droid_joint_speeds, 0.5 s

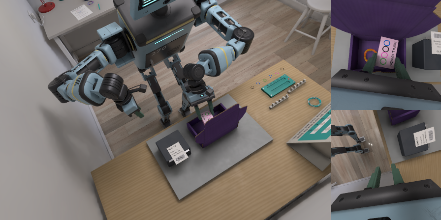R joints 133 67 -80 109 -69 99 -39, 455 -320 234, 1 22 -98, 100 -9 -1, 30. L joints 114 5 -81 90 -127 90 72, 573 -67 127, 52 -9 -85, -17 -99 0, 48. Torso joints 362. Base. Camera 1007 -360 975, -55 15 -82, 49 86 -17

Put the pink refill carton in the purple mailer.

[0.00, 0.01, 0.00, 0.00, 0.00, 0.00, -0.01, 0.73, -0.21, -0.18, -0.19, -0.29, -0.25, -0.12, 0.25, 0.65, 0.000, 0.000, 0.000, 0.000]
